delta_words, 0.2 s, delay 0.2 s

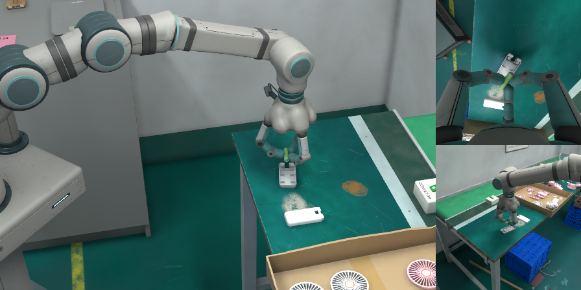R 142 1139 1405, 0 100 0, 100 0 -4, 11, tips 0 -19 160, 11 7 160, -12 8 159. Camera 1201, -2 61 79, 100 3 0

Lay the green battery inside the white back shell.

R right 4 down 9 near 15 ccw 1 close 11t500504497i500497499m501498499
